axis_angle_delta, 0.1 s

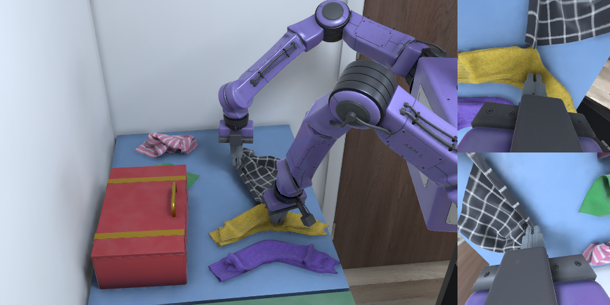R 559 -209 55, 0 1 -100, 100 5 0, 4. L 435 -14 19, 17 -31 -93, -89 -47 0, 4. Base. Camera 435 950 890, 10 -82 -57, -99 -11 -2

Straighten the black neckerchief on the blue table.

right position: 0.8 -0.9 0.3; rotation: -0.76 -0.50 -0.42 1.3; gripper: 0.5
left position: -0.1 0.2 -1.1; rotation: 0.69 0.72 -0.05 0.9; gripper: 0.7
base: 0.0 0.0 0.0
